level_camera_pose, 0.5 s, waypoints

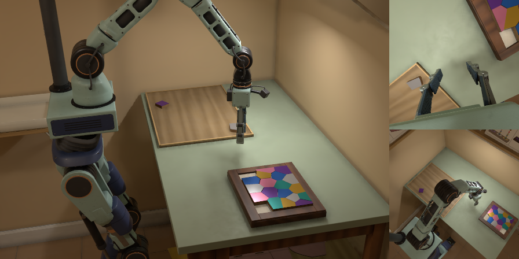R 143 821 1526, 0 100 -1, -17 -1 -99, 74. Base. Camera 907, -1 47 89, 100 3 0
R536705631500600499483499401074 B500500500

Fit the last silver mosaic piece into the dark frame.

R534710673500600500467500406074
